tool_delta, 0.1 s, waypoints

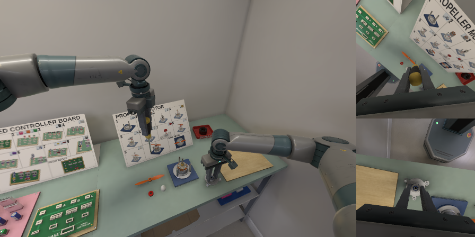R 171 649 411, 0 100 0, -93 0 -36, 31. L -132 380 460, 0 100 0, 27 0 96, 29. Base. Camera 667, 0 57 82, 100 0 0

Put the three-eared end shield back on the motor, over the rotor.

R500500470500500499469 L500500500500500499490 B500500500
